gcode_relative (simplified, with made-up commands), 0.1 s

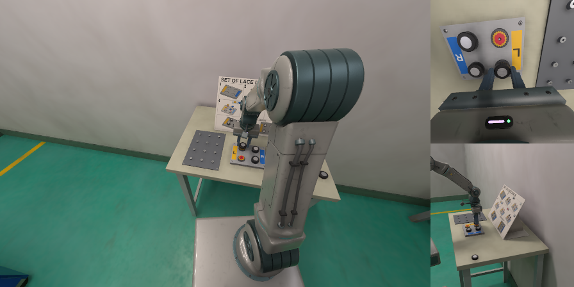R 475 -12 48, 0 -1 -100, 23 97 -1, 35. Base. Camera 2 147 582, 67 -3 -74, -4 -100 0

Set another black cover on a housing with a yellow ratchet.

G91 G1 X0.0 Y0.1 Z-3.2 A0.0 B0.0 C0.0 S29.7
